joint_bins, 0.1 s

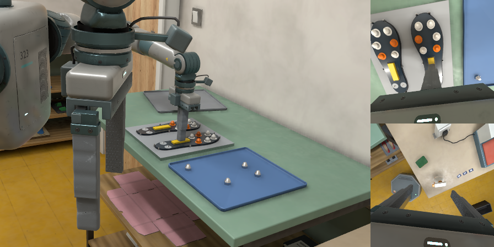R joints 4 125 3 122 -56 78 -152, 393 -455 321, 0 0 -100, 0 -100 0, 128. L joints 66 74 -77 122 -101 85 -96, 459 412 37, 0 0 -100, 57 -82 -1, 0. Torso joints 721. Base. Camera 504 -920 595, -2 93 -36, 100 5 7

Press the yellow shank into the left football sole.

128 128 128 128 128 128 128 255 130 126 130 130 130 132 150 0 128 128 128 128
